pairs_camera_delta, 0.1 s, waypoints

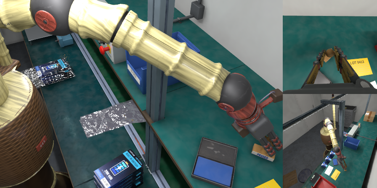R 361 139 760, 59 52 63, 34 55 -77, 33. Camera 1044, 0 -71 -71

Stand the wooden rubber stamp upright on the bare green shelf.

position x=+0 y=-1 z=-1 rotation rx=+0.0 ry=-0.1 rz=-0.2 grip=+37
